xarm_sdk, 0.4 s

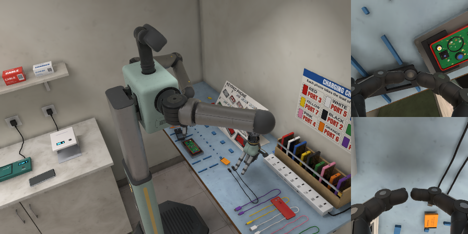R 456 -288 924, 0 1 -100, -97 -25 0, 2, tips 0 -11 129, 23 103 129, 0 9 130, -23 103 129. L 275 153 899, 1 1 -100, -55 -83 -1, 14, tips 0 18 129, 23 -86 140, 0 -14 130, -23 -87 140. Base. Camera -286 -1140 2066, 29 75 -59, 90 -43 -10
right.set_servo_cartesian([456.4, -287.6, 924.5, 179.9, 0.4, -75.6])
right.set_gripper_position(16)
right.move_thumb(0.0, -11.1, 129.2)
right.move_index(23.0, 102.6, 129.2)
right.move_middle(0.0, 9.0, 130.2)
right.move_ring(-23.0, 102.9, 128.8)
left.set_servo_cartesian([275.4, 153.1, 899.0, -179.2, 0.1, -33.7])
left.set_gripper_position(91)
left.move_thumb(0.0, 17.6, 128.8)
left.move_index(23.0, -86.4, 140.4)
left.move_middle(0.0, -13.6, 130.4)
left.move_ring(-23.0, -87.3, 140.4)
base.move(0.0, 0.0, 0.0)

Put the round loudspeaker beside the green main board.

right.set_servo_cartesian([456.2, -288.8, 924.1, 179.9, 0.5, -75.6])
right.set_gripper_position(22)
right.move_thumb(0.0, -11.4, 129.1)
right.move_index(23.0, 102.9, 129.4)
right.move_middle(0.0, 9.3, 130.4)
right.move_ring(-23.0, 102.8, 128.9)
left.set_servo_cartesian([271.7, 79.8, 885.5, -179.5, 0.0, -45.1])
left.set_gripper_position(0)
left.move_thumb(0.0, 15.4, 127.8)
left.move_index(23.0, -86.8, 140.4)
left.move_middle(0.0, -10.1, 128.8)
left.move_ring(-23.0, -87.5, 140.4)
base.move(0.0, -0.1, 0.0)
